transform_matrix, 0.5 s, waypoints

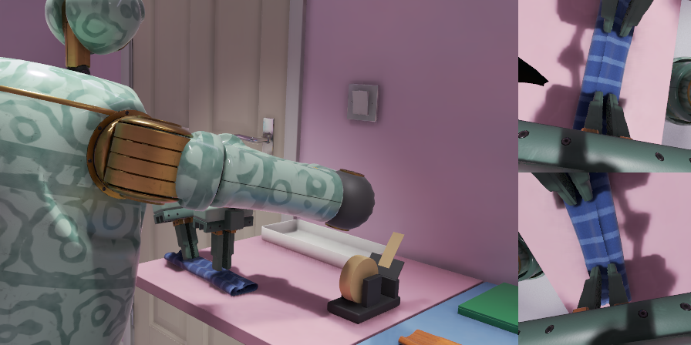R 389 -43 38, -2 0 -100, 100 -6 -2, 11. L 388 62 31, -2 -38 -92, -100 5 0, 7. Base. Camera -295 -891 414, 66 73 -18, 74 -67 3
right matrix: 0.057 0.998 -0.024 0.389 0.998 -0.057 -0.002 -0.043 -0.004 -0.024 -1.000 0.038; gripper: 0.011
left matrix: -0.045 -0.999 -0.015 0.388 -0.923 0.048 -0.383 0.062 0.383 -0.003 -0.924 0.031; gripper: 0.007
base: 0.000 0.000 0.000

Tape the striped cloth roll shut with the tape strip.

right matrix: 0.036 0.996 -0.078 0.461 0.999 -0.037 -0.005 -0.078 -0.008 -0.078 -0.997 0.072; gripper: 0.021
left matrix: -0.046 -0.999 -0.015 0.388 -0.892 0.048 -0.450 0.062 0.450 -0.007 -0.893 0.030; gripper: 0.009
